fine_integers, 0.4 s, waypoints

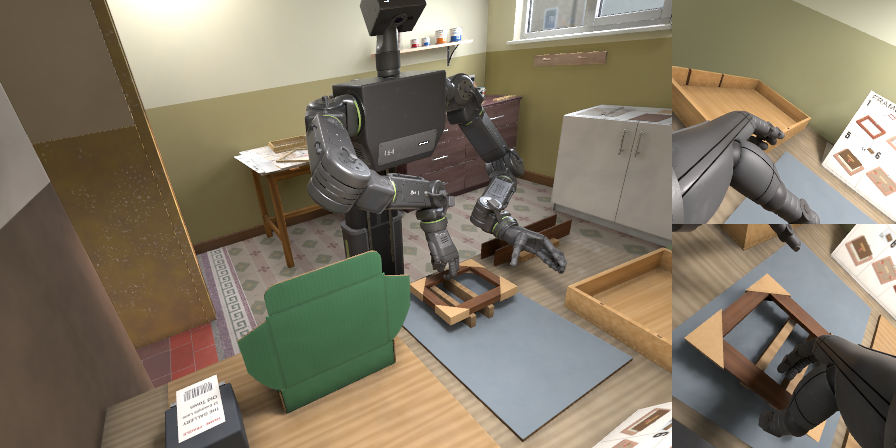R 311 -50 910, -38 6 -92, 93 -2 -38, 46, tips 13 10 104, 20 68 105, 5 69 105, -8 34 56, -18 33 50. L 484 78 954, 69 -64 -35, -68 -73 0, 81, tips 12 10 103, 18 -88 105, 3 -90 105, -11 -90 102, -24 -87 86. Base. Camera 909 -593 1442, -83 36 -43, 46 88 -13
31148,-5001,91002,-20196,-19505,3330,4597,1270,985,10412,1955,6822,10501,511,6861,10536,-841,3376,5558,-1827,3311,5042,48399,7839,95360,21249,-8299,14803,8060,1248,1010,10327,1794,-8766,10475,323,-8967,10527,-1068,-8985,10216,-2358,-8677,8639,0,0,0

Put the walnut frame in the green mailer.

30970,-4909,87802,-20396,-19376,3260,4612,1257,951,10419,1955,6817,10504,511,6819,10490,-842,3379,5630,-1813,3313,5051,48442,7913,95329,21248,-8298,14803,8060,1255,960,10325,1804,-8828,10426,329,-8988,10524,-1015,-8885,10230,-2393,-8764,8590,-15,-37,-3
